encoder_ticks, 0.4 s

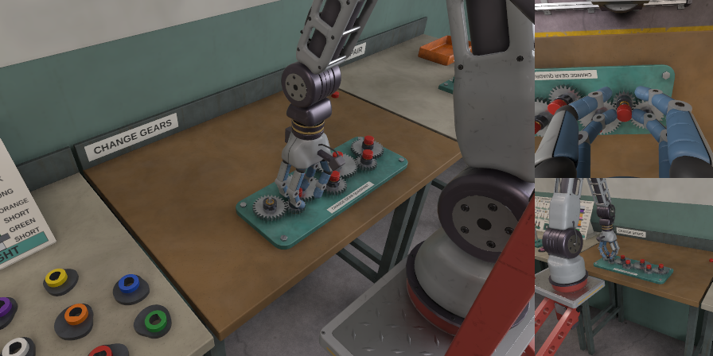R joints -4 17 142 -1 20 -86, 598 20 74, 0 -1 -100, -1 100 -1, 31, tips 19 -24 147, 18 23 147, -18 18 146, -18 -18 146. Torso joints 450. Base. Camera 169 477 608, 60 -50 -62, -64 -76 0
2006,2246,3663,2038,2280,1069,31,19,-24,147,18,23,147,-18,18,146,-18,-18,146,450,0,0,2048

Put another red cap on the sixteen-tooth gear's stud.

2007,2249,3663,2044,2276,1062,31,19,-24,147,18,23,147,-18,10,143,-18,-9,143,450,0,0,2048
